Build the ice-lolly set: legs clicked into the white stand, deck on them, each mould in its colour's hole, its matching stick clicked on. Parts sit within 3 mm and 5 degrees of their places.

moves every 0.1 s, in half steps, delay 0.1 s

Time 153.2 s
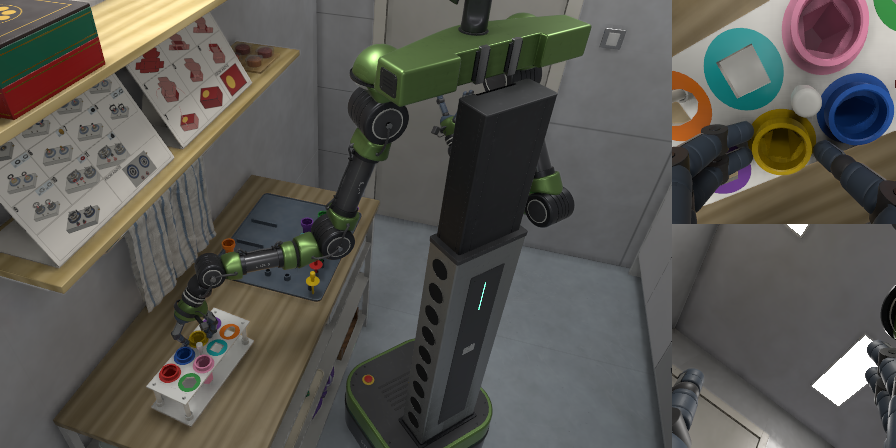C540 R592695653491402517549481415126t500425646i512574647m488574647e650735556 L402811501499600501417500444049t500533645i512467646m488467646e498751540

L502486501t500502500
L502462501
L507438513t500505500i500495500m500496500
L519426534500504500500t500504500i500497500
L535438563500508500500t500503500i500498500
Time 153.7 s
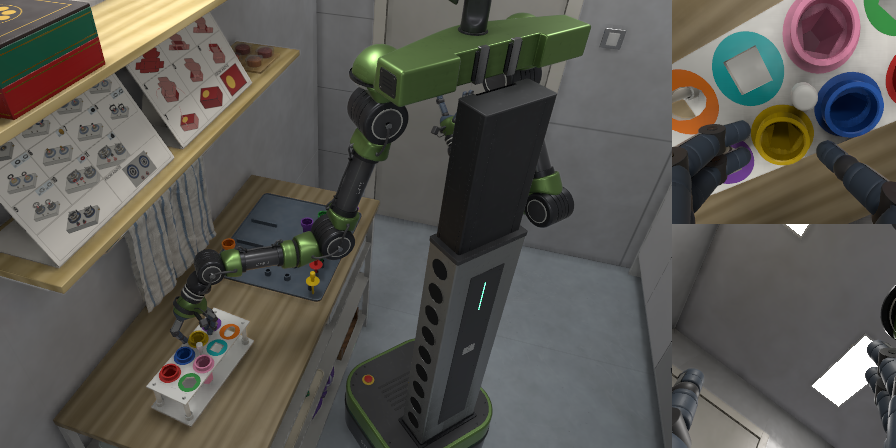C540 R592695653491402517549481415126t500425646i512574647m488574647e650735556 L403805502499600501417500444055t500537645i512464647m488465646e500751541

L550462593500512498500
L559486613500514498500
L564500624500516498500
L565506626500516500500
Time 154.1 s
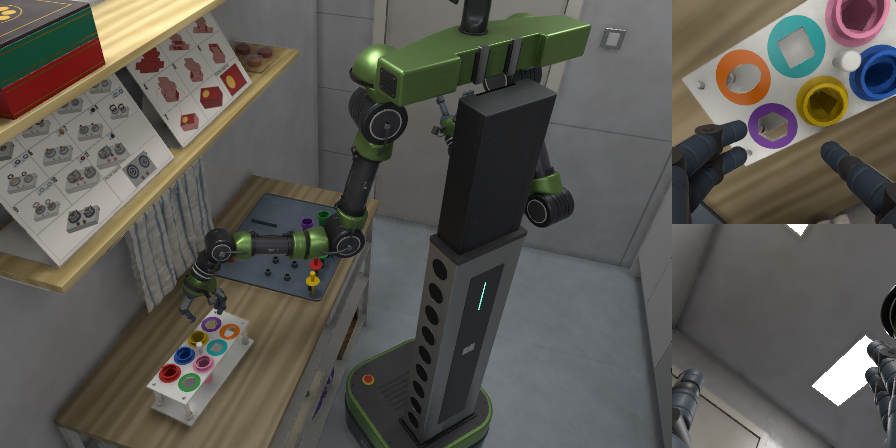C540 R592695653491402517549481415126t500425646i512574647m488574647e650735556 L411799517500600501413500450058t500538645i512463647m488463646e511754547

L567506626500516500500
L567508626502516500500
L567508626502516500500
L567508626502516500500
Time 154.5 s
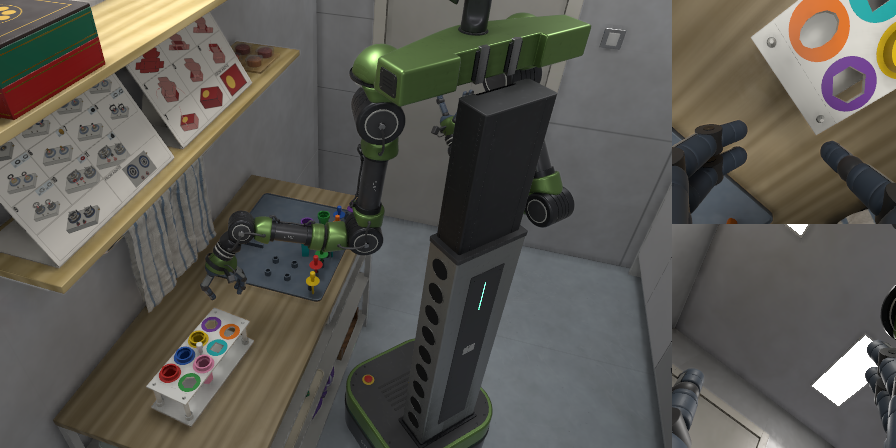C540 R592695654491402517549481415126t500425646i512574647m488574647e650735556 L420800536499600500409499458058t500538645i512463647m488463646e522755550

L567508626500516500500
L565508626500516500500
L565508626502516500500
L564508624501516498500
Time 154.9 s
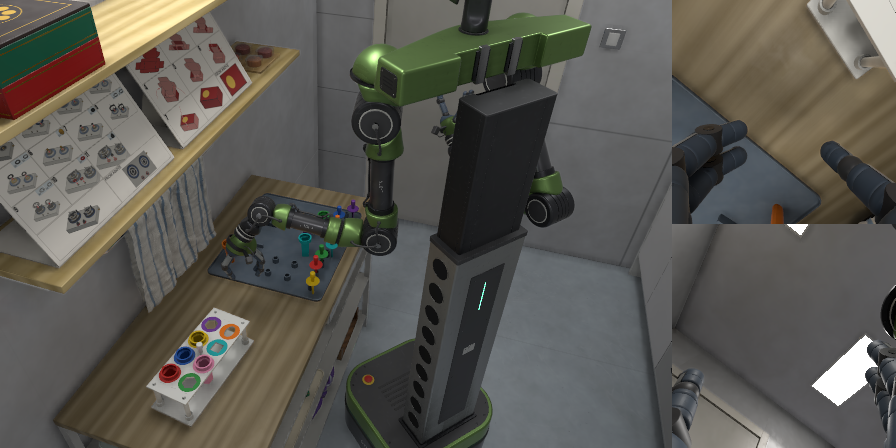C540 R593695654491402517549481415126t500425646i512574647m488574647e650735556 L433802561499600500405499468058t500538645i512463647m488463646e535755547

L564508624501516498500
L564510624501516498500
L565510626502516500500
L565508626502514500500
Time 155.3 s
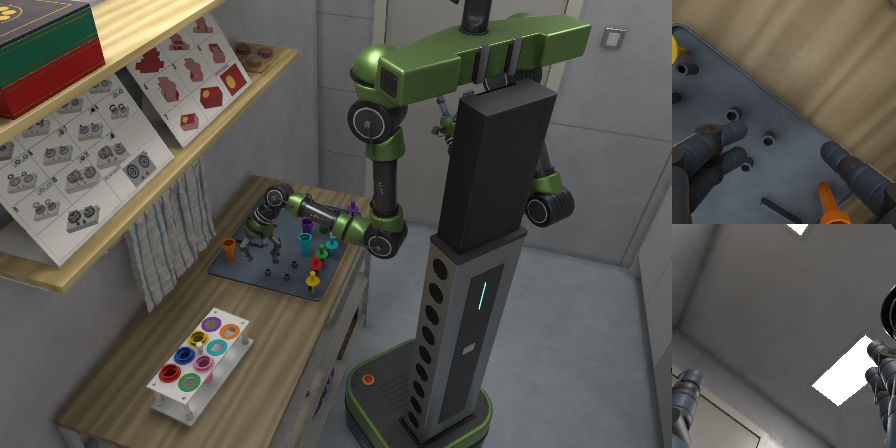C540 R593695654491402517549481415126t500425646i512574647m488574647e650735556 L443803579500600500403500476058t500538645i512463647m488463646e536754544

L565508626502514500500
L565508626501516498500
L565508626500516498500
L565508626500516498500
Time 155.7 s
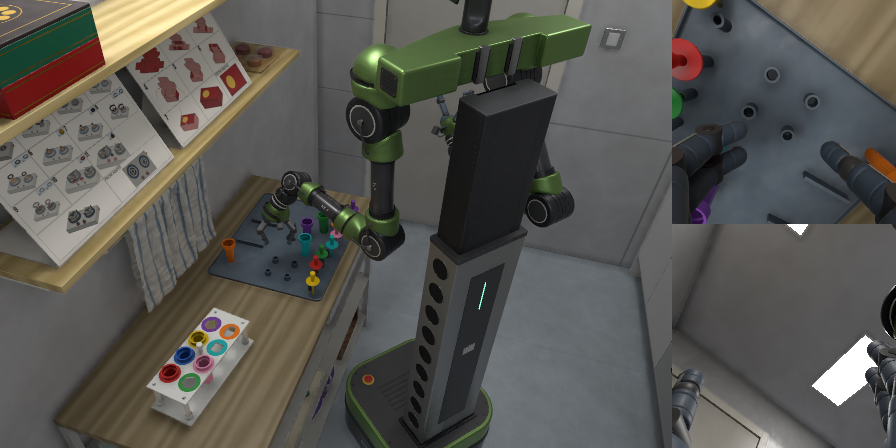C540 R593695654491402517549481415126t500425646i512574647m488574647e650735556 L454804601500600500401500484058t500538645i512463647m488463646e532755543

L565508626502516500500
L565508626502516500500
L564508624502516500500
L557506613501514498500
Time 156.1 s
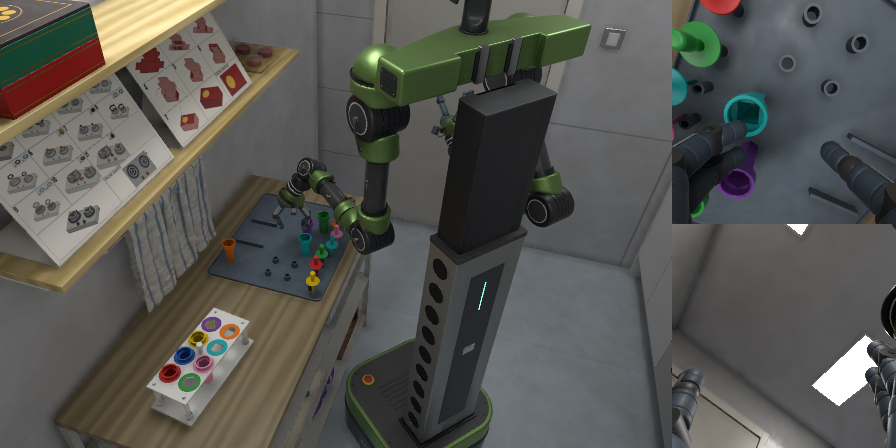C540 R592695654491402517549481415126t500425646i512574647m488574647e650735556 L465806622500600500400500494058t500538645i512463647m488463646e526755549

L548506593501512498500
L533502564501508498500
L518502532
L507500511
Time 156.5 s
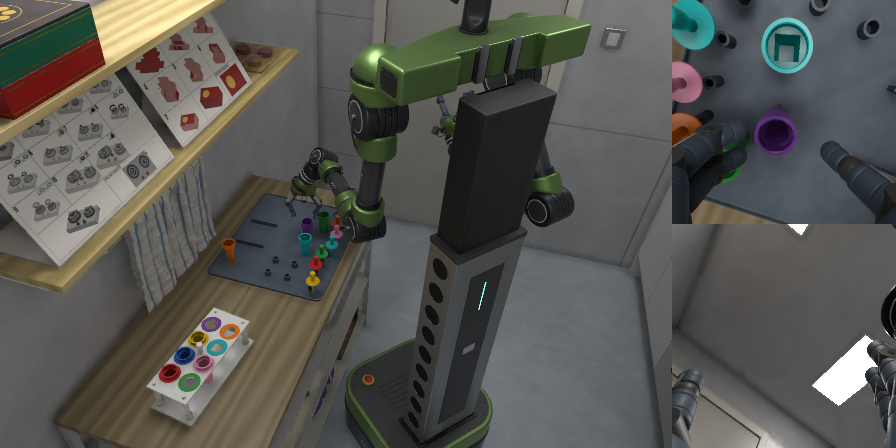C540 R593695654491402517549481415126t500425646i512574647m488574647e650735556 L474807640500600500400500501058t500538645i512463647m488463646e522755559

hold
hold
hold
L501514498
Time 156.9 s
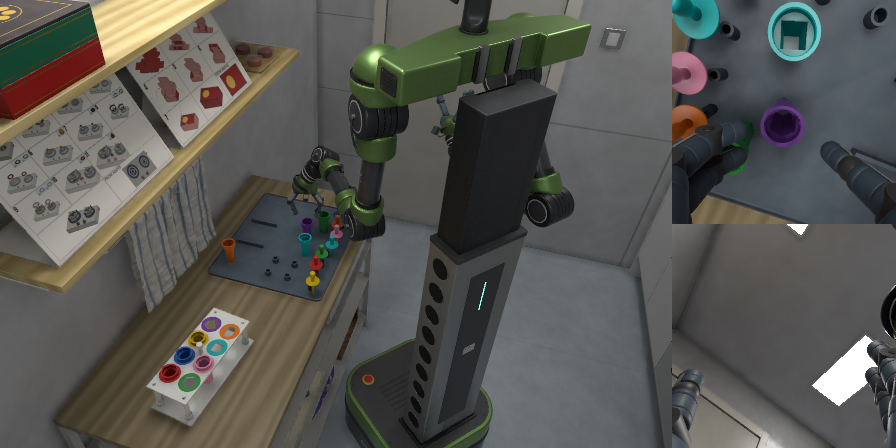C540 R593695654491402517549481415126t500425646i512574647m488574647e650735556 L474807641501600500400501502058t500538645i512463647m488463646e521754560

L501532498t500497500i500503500m500503500
L501546498500502502500m500502500
L501548498m500502500
L500540498t500497500i500502500m500502500
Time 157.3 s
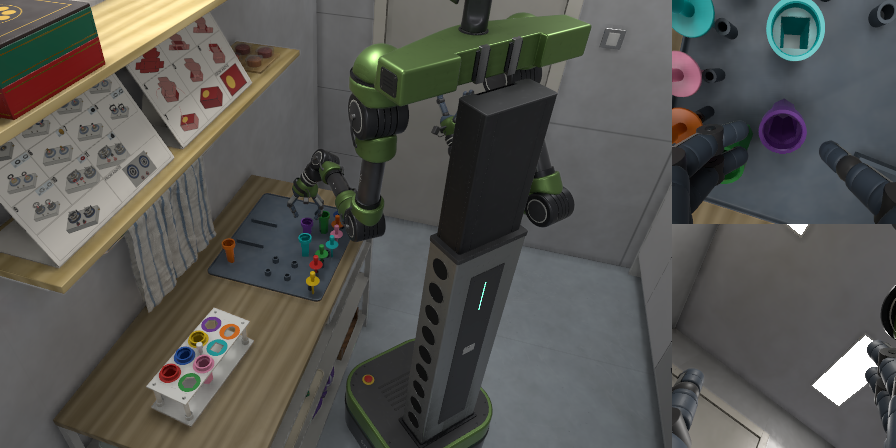C540 R593695654491402517549481415126t500425646i512574647m488574647e650735556 L474813641500600500400500502055t500536645i512465647m488464646e522754560

L501532498500500500500t500500501i500501500m500501500
hold
L502508500t500501500
L500502500
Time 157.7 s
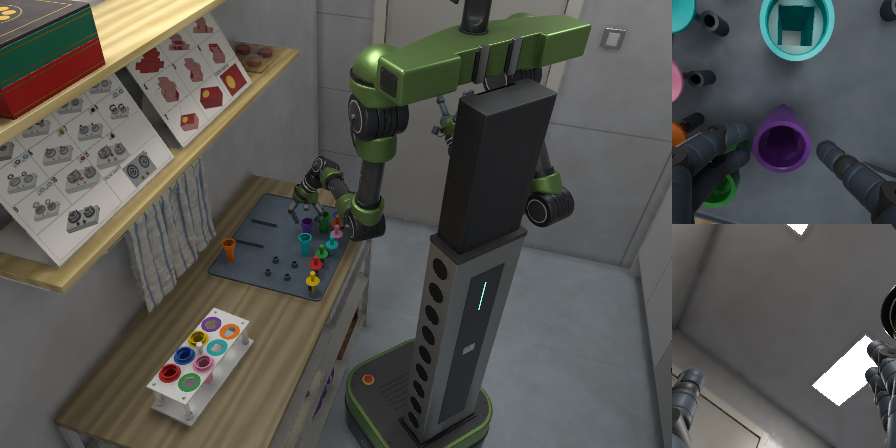C540 R593695654491402517549481415126t500425646i512574647m488574647e650735556 L474818641500600500400500502053t500536646i512465647m488465646e522754560

Lt500495500i500504500m500504501
Lt500495500i500505500m500505500
Lt500495500i500505500m500505500
Lt500495500i500505500m500505500
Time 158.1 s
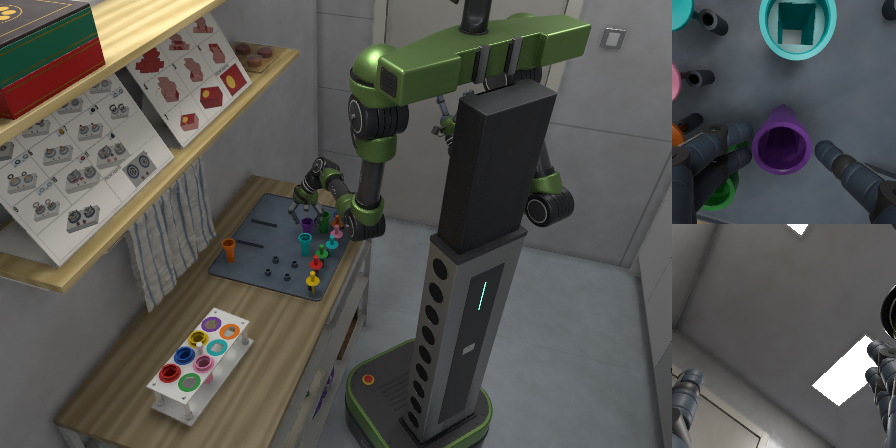C540 R593695654491402517549481415126t500425646i512574647m488574647e650735556 L474818641500600500400500502048t500533646i512468647m488468647e522754560

Lt500495500i500505500m500505500
Lt500495500i500506500m500505500
Lt500498500i500502500m500501500
Lt500495498i500504499m500503499
hold
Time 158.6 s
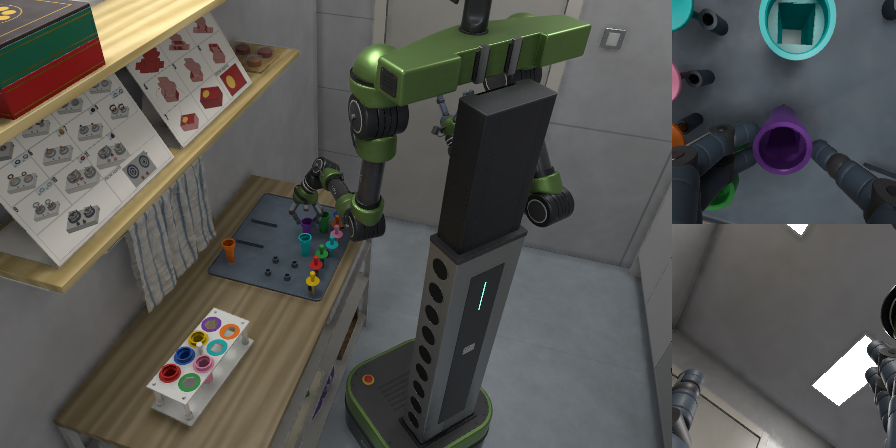C540 R593695654491402517549481415126t500425646i512574647m488574647e650735556 L474818641500600500400500502040t500529646i512472647m488472647e522754560

Lt500494498i500505498m500504499
hold
hold
L501474498
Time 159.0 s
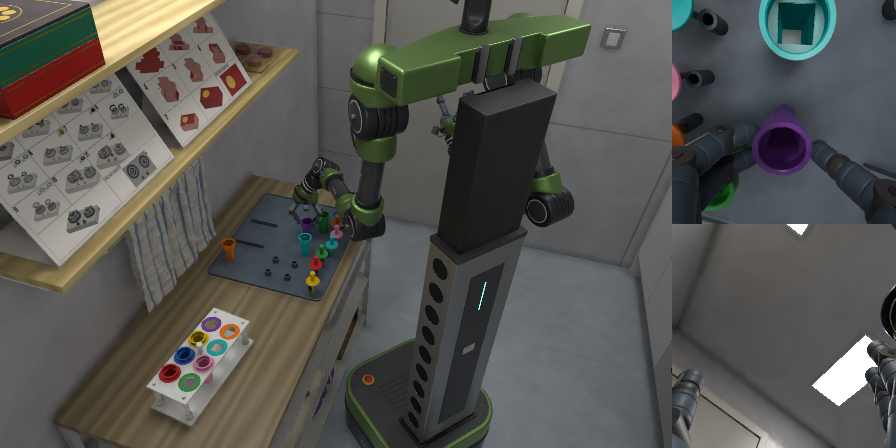C540 R593695654491402517549481415126t500425646i512574647m488574647e650735556 L474818641500600500400500503039t500528645i512472647m488472647e522754560

L500446498
L499410496
L495390487500498500500
L483386465500494500500
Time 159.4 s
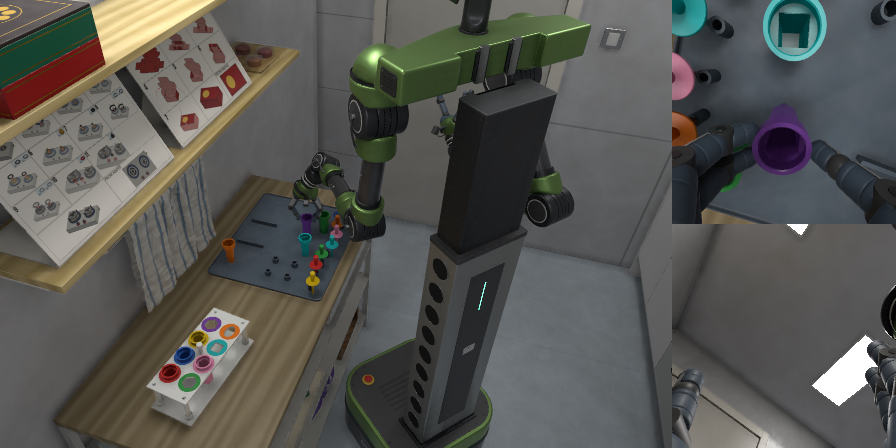C540 R593695654491402517549481415126t500425646i512574647m488574647e650735556 L474811641500600500400500503039t500528645i512472646m488472647e522754559

L471396441500492500500
L458422414498488499500
L447446396498486499500
L442472385498484500500
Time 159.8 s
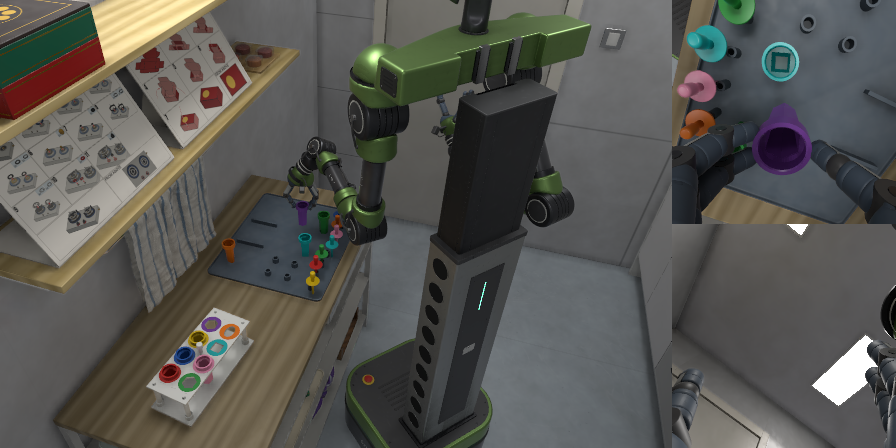C540 R593695654491402517549481415126t500425646i512574647m488574647e650735556 L469792631500600500400500497039t500528645i512472646m488472647e523755554

L439486379500484500500
L439494379500484500500
L439496379500484500500
L439498379498484500500
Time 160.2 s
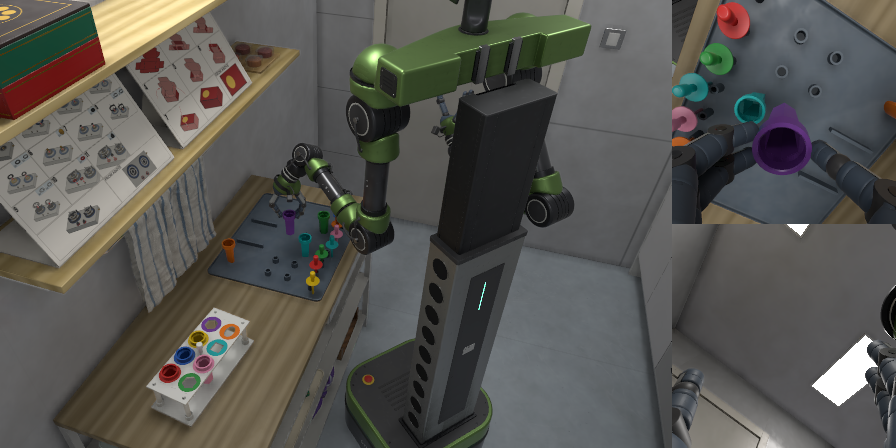C540 R592695654491402517549481415126t500425646i512574647m488574647e650735556 L460789613501600501401501489039t500528645i512472646m488472647e527755548

L439498379498484500500
L439498379498482500500
L439496381500482502500
L439498381500484502500
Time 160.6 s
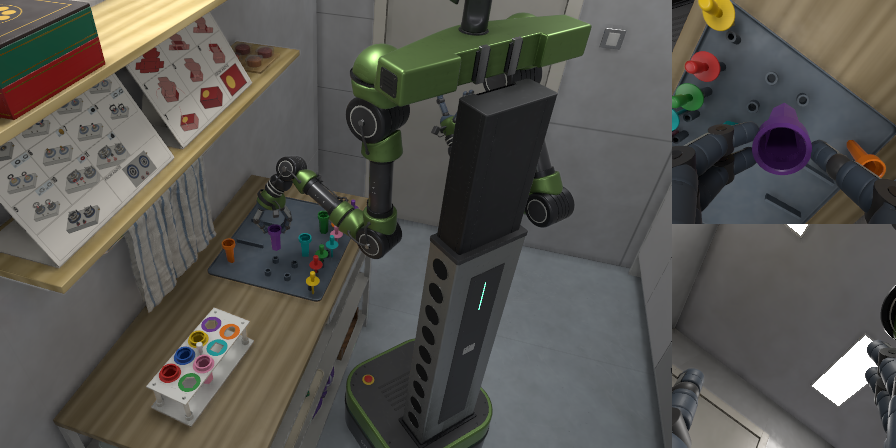C540 R593695654491402517549481415126t500425646i512574647m488574647e650735556 L449789592501600501402502480039t500528645i512472646m488472647e532755545

L439498379498484500500
L439498379498484500500
L439496379498484500500
L439496381498484500500
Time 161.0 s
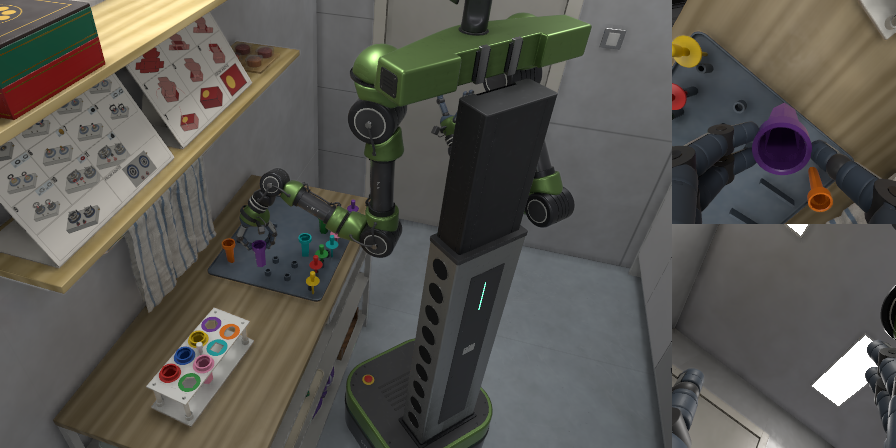C540 R593695654491402517549481415126t500425646i512574647m488574647e650735556 L438789572501600501405502470039t500528645i512472646m488472647e532755547

L437496382498484500500
L439496379498482500500
L439496379498484500500
L439496379498484500500
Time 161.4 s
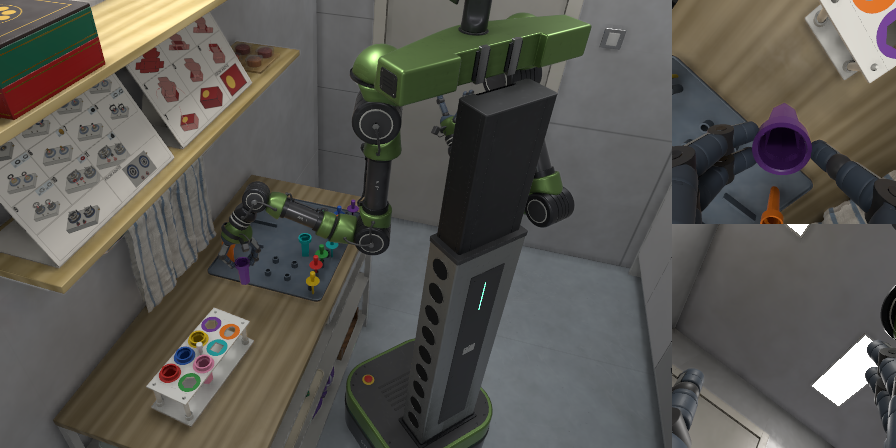C540 R592695654491402517549481415126t500425646i512574647m488574647e650735556 L428788551502600501408502461039t500528645i512472646m488472647e526755550

L439498381498484500500
L439498381498484500500
L442500385498484500500
L450504399500486500500
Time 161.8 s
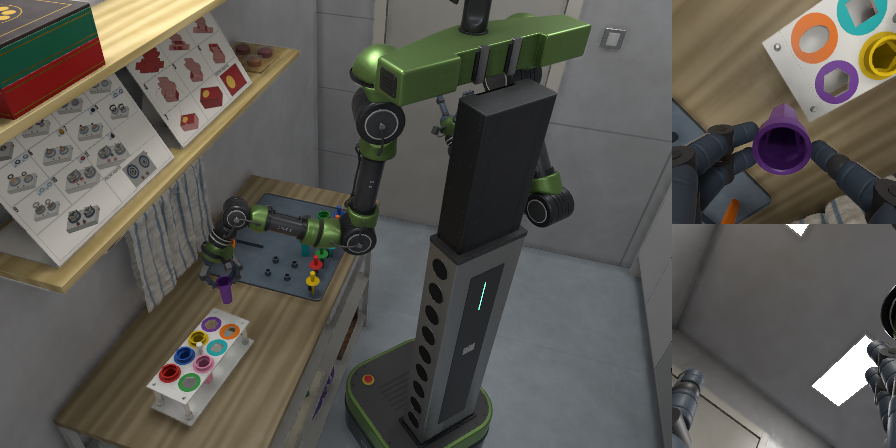C540 R592695654491402517549481415126t500425646i512574647m488574647e650735556 L417788531502600501412502452039t500528645i512472646m488472647e514754548

L462510421500488500500
L478508452
hold
hold
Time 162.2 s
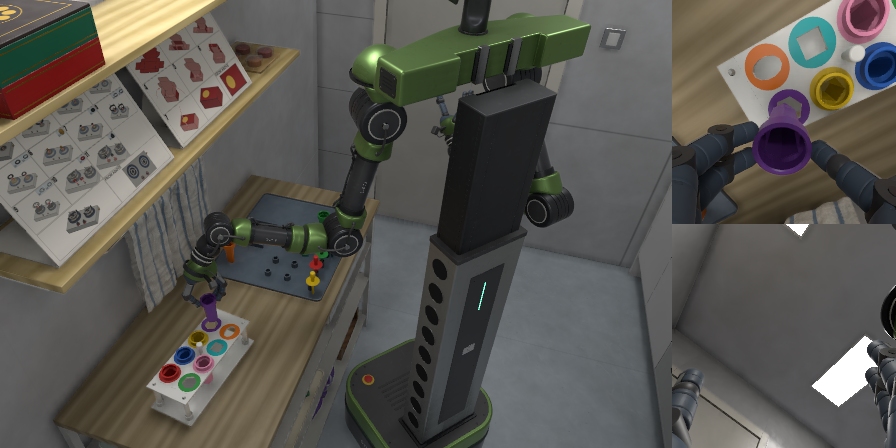C540 R592695653491402517549481415126t500425646i512574647m488574647e650735556 L409790516502600502416503446039t500528645i512472646m488472647e505753545

L502498501
L502498501498500500500
hold
hold
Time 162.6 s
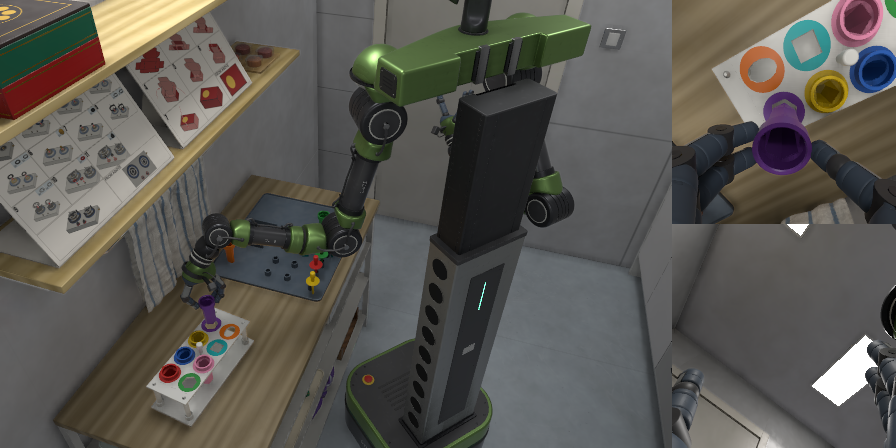C540 R592695654491402517549481415126t500425646i512574647m488574647e650735556 L409790515502600501416502446039t500528645i512472646m488472647e504753545

L502514501501500504500
L502530501504500507500
L504550501t500495500m500505499
L502560501
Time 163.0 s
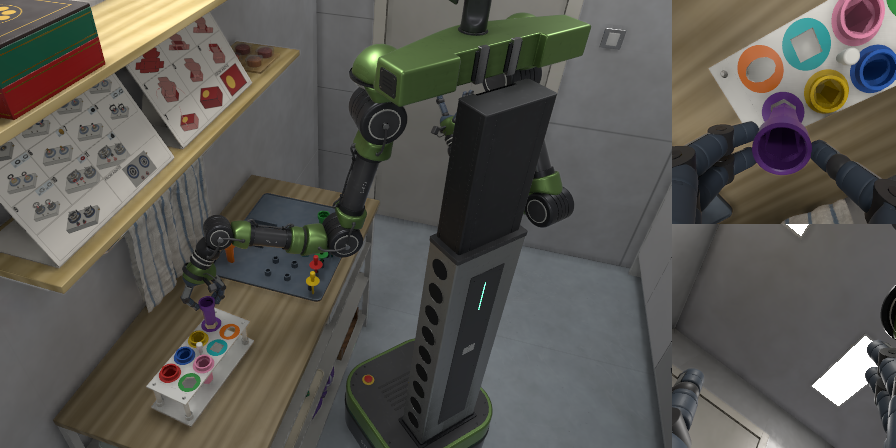C540 R592695653491402517549481415126t500425646i512574647m488574647e650735556 L409793515500600502416501446039t500528645i512472646m488472647e507753545

L502568501
L502570501
L502562501
L502550500
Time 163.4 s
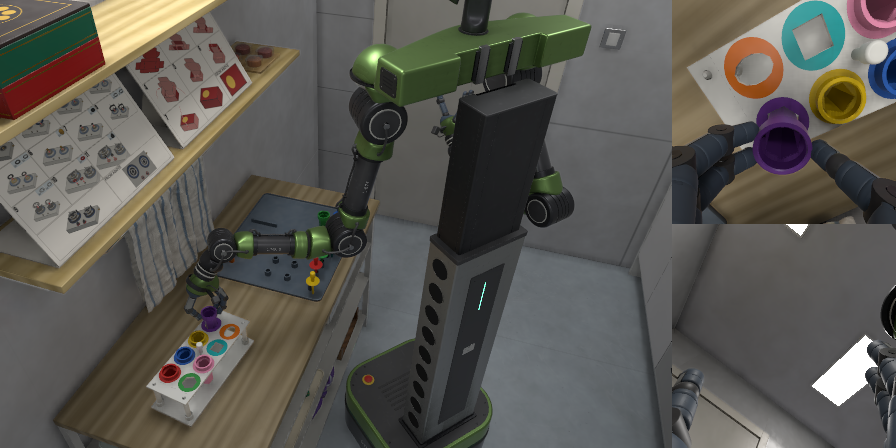C540 R592695653491402517549481415126t500425646i512574647m488574647e650735556 L409803515499600502416501446039t500529646i512472646m488472647e508753545

L500536500
L502526500
L502514501
L502506501
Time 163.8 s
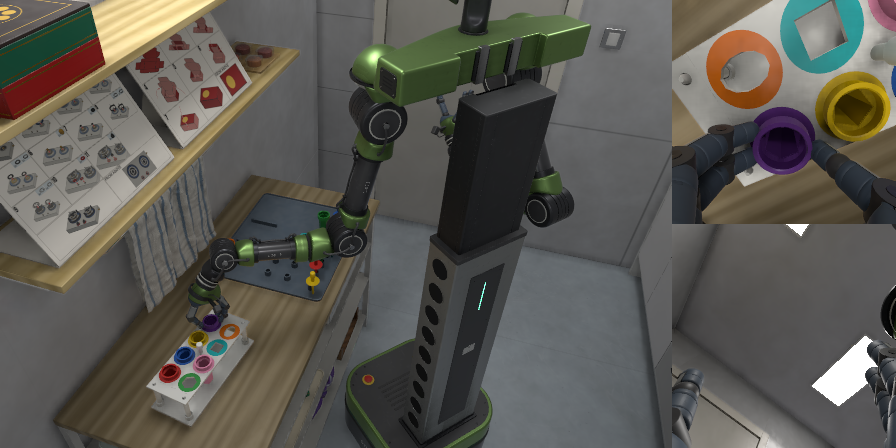C540 R592695653491402517549481415126t500425646i512574647m488574647e650735556 L409811515499600502416501446039t500529646i512472646m488472647e508753545

hold
hold
hold
Lt500497499i500502500m500502499
Lt500501500i500501500m500501500
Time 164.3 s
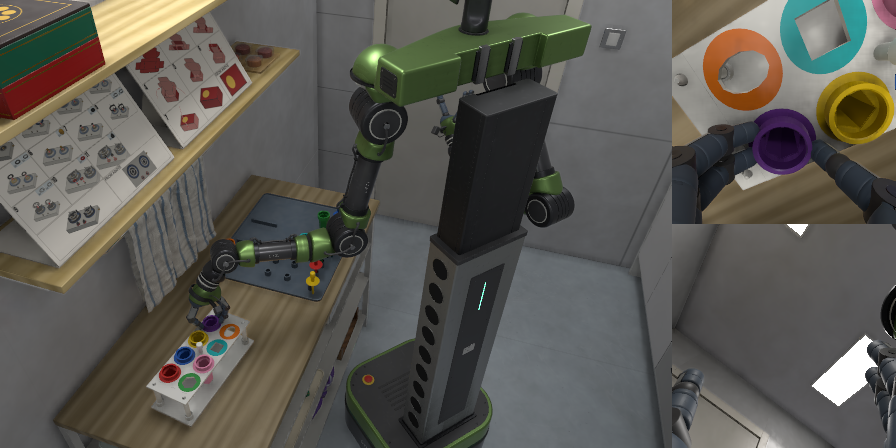C540 R592695654491402517549481415126t500425646i512574647m488574647e650735556 L409811515498600502416500446039t500529646i512472646m488472647e508753545

Lt500502500i500498500m500498500
Lt500503500i500497500m500497500
Lt500504500i500495500m500496500
Lt500505500m500496500
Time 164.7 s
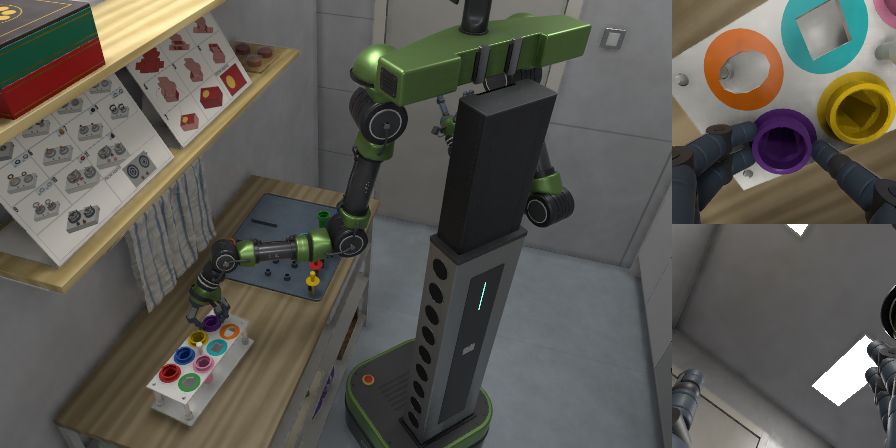C540 R593695654491402517549481415126t500425646i512574647m488574647e650735556 L409811515499600502416500446043t500530646i512470646m488470647e508753545

Lt500505500i500496500
Li500496500
Lt500503500i500496500
Lt500503501
L502486501
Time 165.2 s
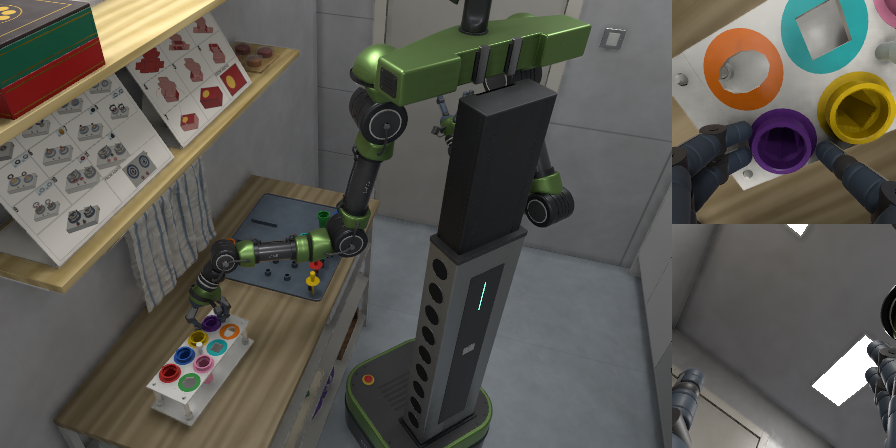C540 R592695654491402517549481415126t500425646i512574647m488574647e650735556 L409811515499600502416500446051t500535645i512466646m488467647e508753545

L503462503
L511442518t500505500i500498500m500496500
L525434541t500502499
L545446571
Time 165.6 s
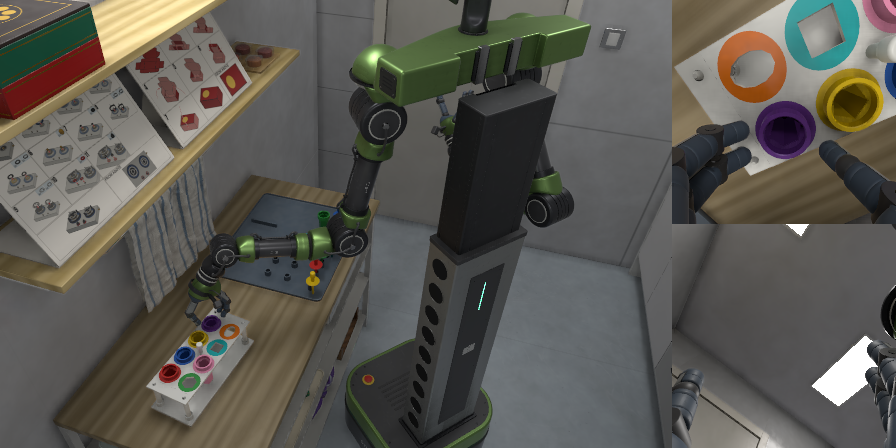C540 R592695653491402517549481415126t500425646i512574647m488574647e650735556 L411804518499600502416500446058t500539646i512464646m488465647e510754546

L563468595
L573486611500498498500
L577498617
L575502619
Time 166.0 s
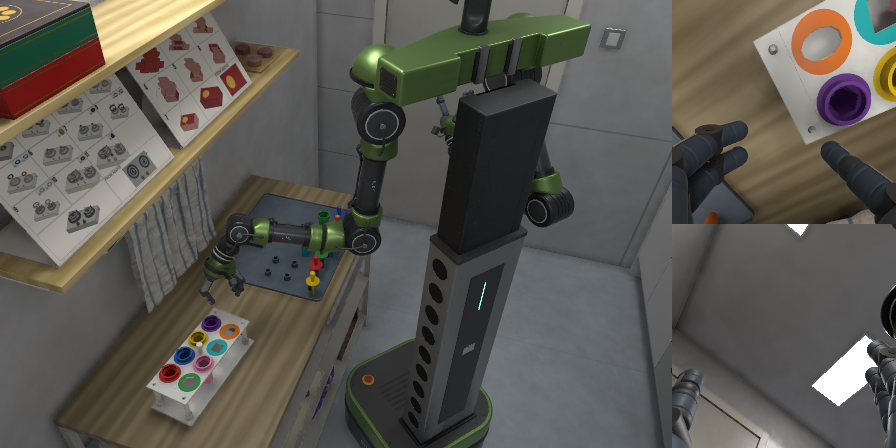C540 R593695654491402517549481415126t500425646i512574647m488574647e650735556 L422800536499600502416500445058t500539645i512463646m488463646e522755550

L575504619
L575504619
L575502619
L575502619501500498500
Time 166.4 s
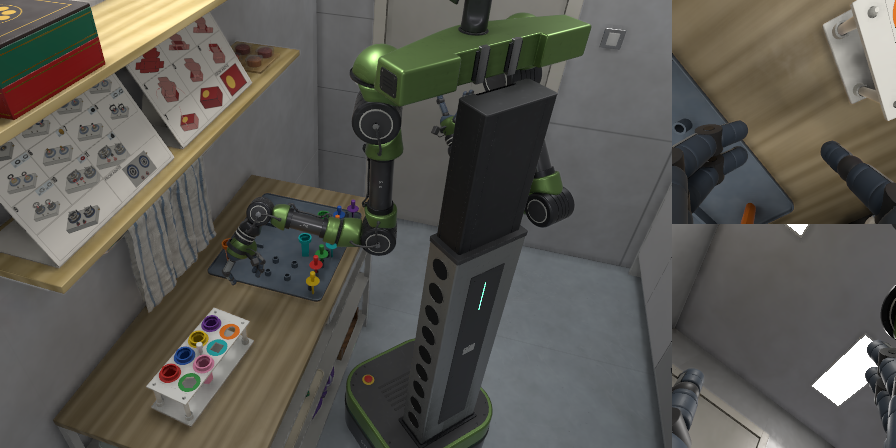C540 R592695654491402517549481415126t500425646i512574647m488574647e650735556 L433800553499600501417500445058t500539645i512463646m488463646e531755549

L575504619
L575504617
L575504619500500498500
L573502620
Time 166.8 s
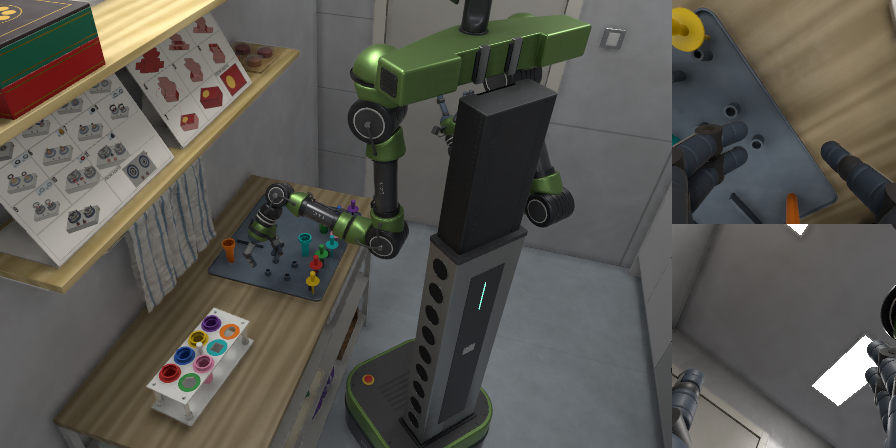C540 R593695654491402517549481415126t500425646i512574647m488574647e650735556 L446801574500600501417500445058t500539645i512463646m488463646e537754544

L573504620
L573504620
L576504621
L576504621
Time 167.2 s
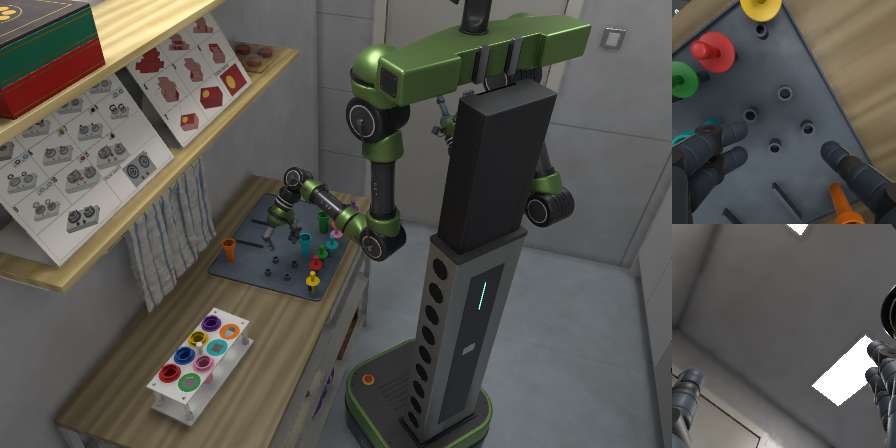C540 R593695654491402517549481415126t500425646i512574647m488574647e650735556 L458802594499600500417500445058t500539645i512463646m488463646e534754542

L575506619
L566514607501498498500
L553524586
L535528555
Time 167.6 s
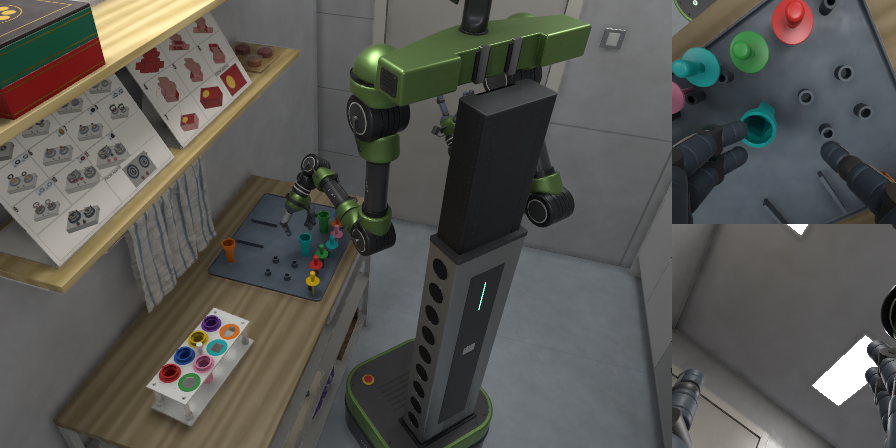C540 R593695654491402517549481415126t500425646i512574647m488574647e650735556 L471803613499600501417500444058t500539645i512463646m488463646e527755546

L517518527
L504508509500500498500
hold
hold
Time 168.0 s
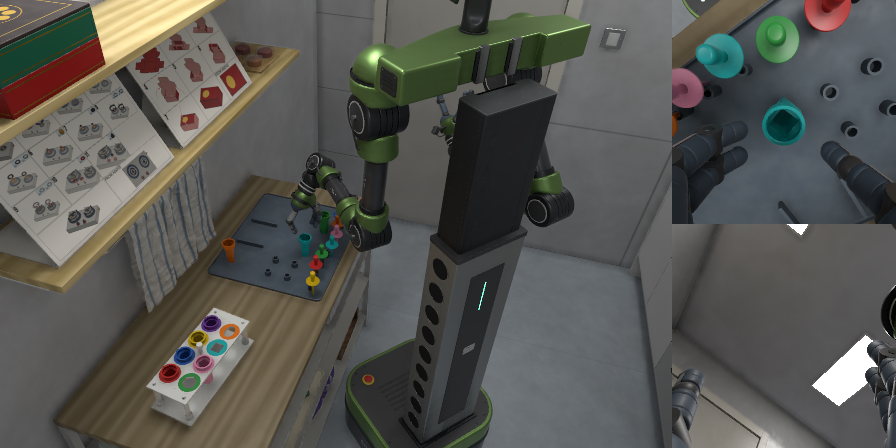C540 R593695654491402517549481415126t500425646i512574647m488574647e650735556 L474806619500600500417501444058t500539645i512463646m488463646e525755550

hold
L500516500
L500534500t500497500i500502500m500502500
L500550498m500503500
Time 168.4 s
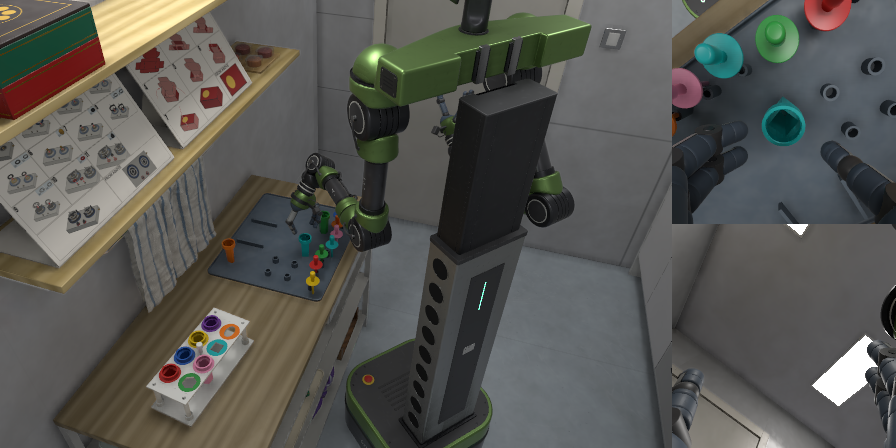C540 R593695654491402517549481415126t500425646i512574647m488574647e650735556 L474808619501600500417501444058t500539645i512463646m488463646e525755551

L501552498m500502500
L501546498t500497500i500502500m500502500
L502536500t500499500i500501500m500501500
L502522500m500500501
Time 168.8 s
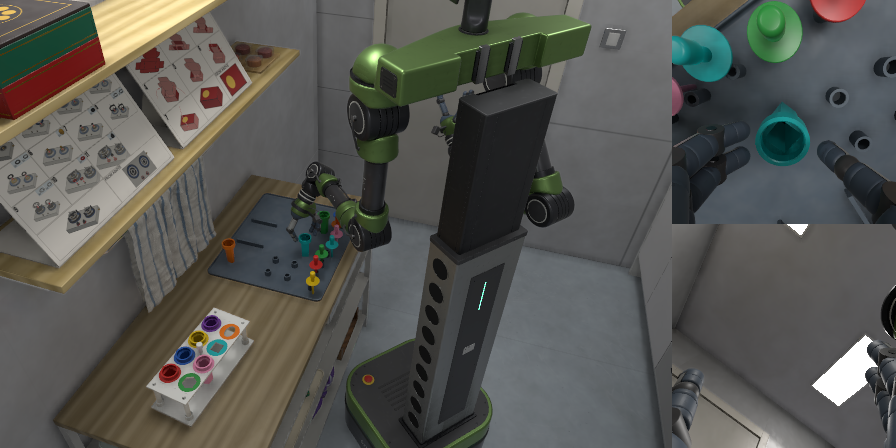C540 R593695654491402517549481415126t500425646i512574647m488574647e650735556 L474816619501600500417501444053t500535645i512465646m488466647e525755551

L500510500t500501500m500499500
hold
Lt500496500i500504500m500505499
Lt500495500m500505500
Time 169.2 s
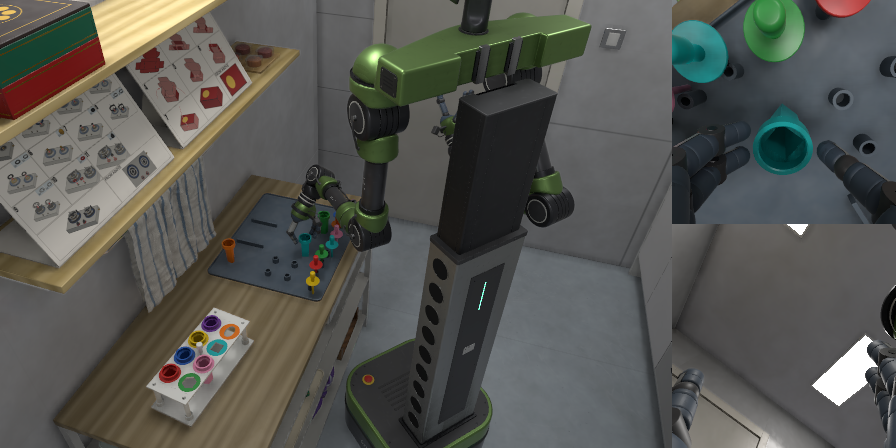C540 R593695654491402517549481415126t500425646i512574647m488574647e650735556 L474818619501600500417501444053t500535645i512465646m488465647e525755551

Li500505500m500505500
Lt500495500i500504500m500505500
Lt500495500i500504500m500505500
Lt500495500i500504500m500505500
Lt500501500i500504500m500499500
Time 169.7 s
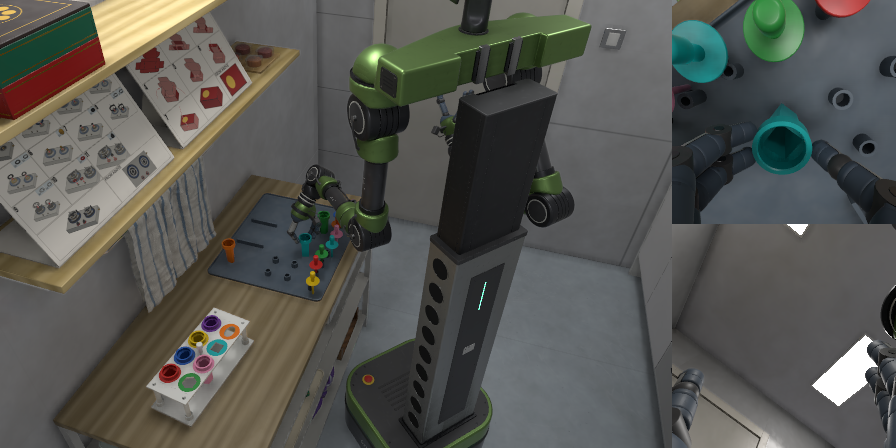C540 R593695654491402517549481415126t500425646i512574647m488574647e650735556 L473818619501600500417501444041t500529646i512471646m488471647e525755551

Lt500497499i500502500m500502499
Lt500495499m500504499
Lm500504499
Li500502500
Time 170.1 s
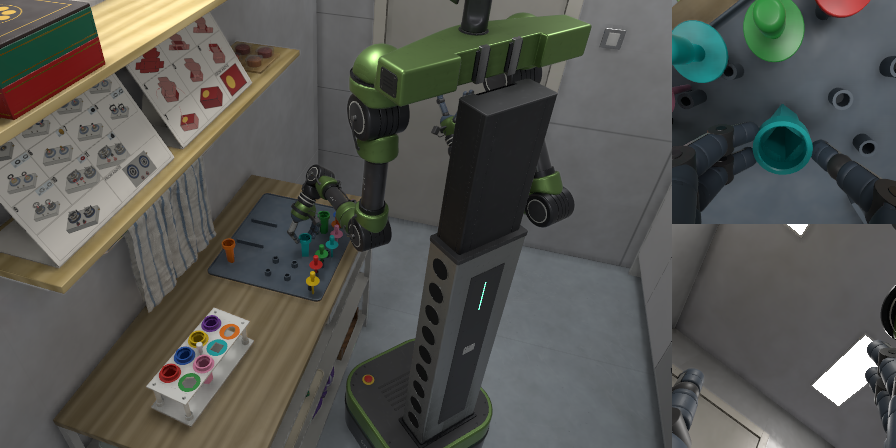C540 R593695654491402517549481415126t500425646i512574647m488574647e650735556 L474818619501600500417501444040t500529645i512472647m488472646e525755551

Li500503499
hold
hold
L502474500
L499444496
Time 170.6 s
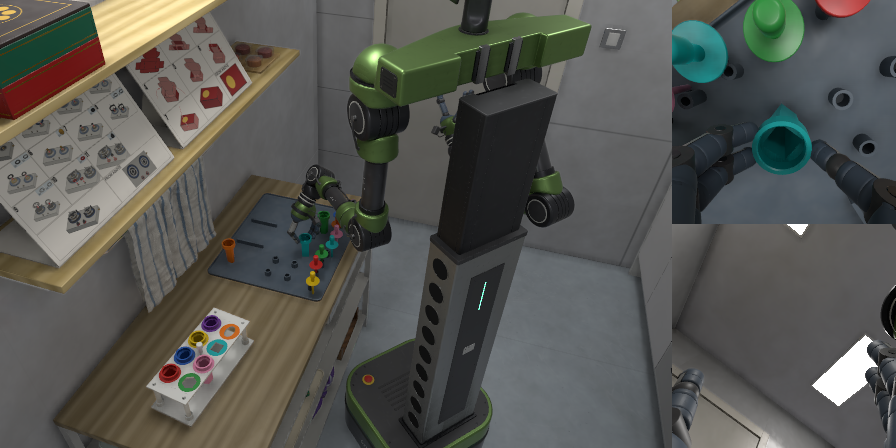C540 R593695654491402517549481415126t500425646i512574647m488574647e650735556 L474818619501600500417501444040t500528646i512471646m488472646e525755551

L495410487500498500500
L489392472500494500500
L476394444500486500500
L462410417500480500500
